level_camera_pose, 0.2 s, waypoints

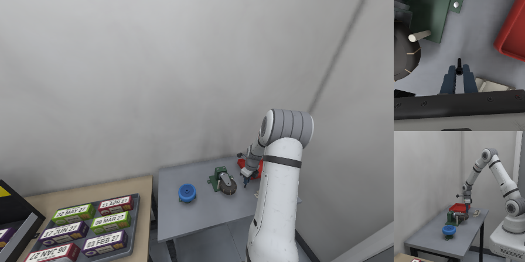R 301 672 523, 0 100 0, 80 0 60, 12. Camera 744, 0 52 86, 100 0 0
R575668381500600500580500560012

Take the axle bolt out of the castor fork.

R575670380500600500579500561000
